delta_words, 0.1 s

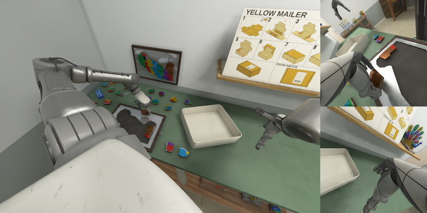R 405 413 226, 0 100 0, 77 0 64, 104, tips 9 -10 133, 25 112 135, 7 113 135, -11 113 131. L -109 619 524, -2 100 0, -86 -1 51, 42, tips 12 -11 134, 17 -91 136, 7 -48 69, -11 -45 62. Base. Head 50 47. Camera 686, 0 73 68, 100 0 0

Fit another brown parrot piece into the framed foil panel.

R right 0 L right 34 down 7 near 44 ccw 5 tipright 1 close 15t500494500i500506500m500500501r500500500 B500500500
